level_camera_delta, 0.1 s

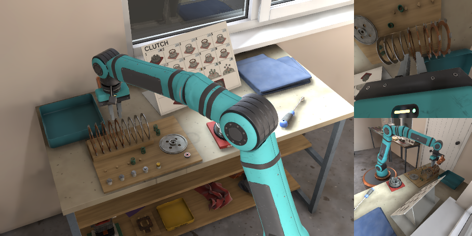R -248 945 1130, 0 100 0, -92 0 -39, 16. Camera 1103, -2 65 76, 100 2 0

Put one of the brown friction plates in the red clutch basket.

R501502500
